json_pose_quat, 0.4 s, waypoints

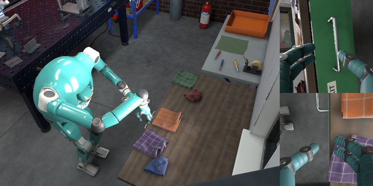R 562 17 856, 1 0 -100, 100 0 1, 26, tips 0 -22 146, 12 21 147, -12 21 147. L 455 187 751, 84 -39 -37, -33 16 -93, 39, tips 0 29 146, 12 -28 147, -12 -27 147. Base. Camera 1000 -872 2078, -32 64 -70, 91 42 -4
{"right": {"position": [0.562, 0.017, 0.856], "rotation": [0.001, 0.708, 0.707, 0.004], "gripper": 0.026, "thumb": [0.000, -0.022, 0.146], "index": [0.012, 0.021, 0.147], "middle": [-0.012, 0.021, 0.147]}, "left": {"position": [0.455, 0.187, 0.751], "rotation": [0.303, -0.445, 0.697, -0.474], "gripper": 0.039, "thumb": [0.000, 0.029, 0.146], "index": [0.012, -0.028, 0.147], "middle": [-0.012, -0.027, 0.147]}, "base": [0.000, 0.000, 0.000]}

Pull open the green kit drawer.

{"right": {"middle": [-0.012, 0.020, 0.147]}, "left": {"position": [0.487, 0.204, 0.700], "rotation": [0.393, -0.540, 0.597, -0.446], "gripper": 0.045, "thumb": [0.000, 0.032, 0.146], "index": [0.012, -0.031, 0.147], "middle": [-0.012, -0.030, 0.147]}}
